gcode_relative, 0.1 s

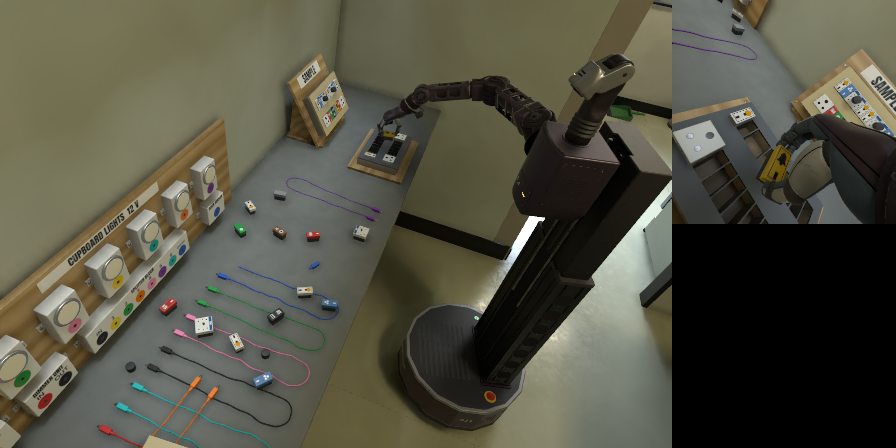R 470 -517 115, -1 0 -100, 100 5 -1, 40, tips 13 12 104, 20 64 105, 5 64 105, -9 36 47, -18 35 43. Base. Camera 639 984 1026, 0 -72 -70, -99 -9 10

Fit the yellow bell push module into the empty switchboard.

G91 G1 X-12.9 Y-7.3 Z-4.1 A0.0 B-0.1 C-4.7 S24.8
